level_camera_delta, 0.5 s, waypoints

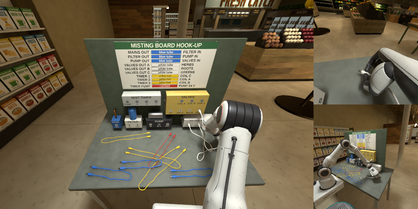R 529 769 572, 23 88 41, 87 0 -50, 0, tips 23 52 154, 26 79 156, 9 64 90, -15 61 80, -31 59 73. Base. Camera 1584, 0 59 81, 100 0 0

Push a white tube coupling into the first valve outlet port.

R431391501497486500501t504520490i505480488m500500500r500500499l501500500 B500500500
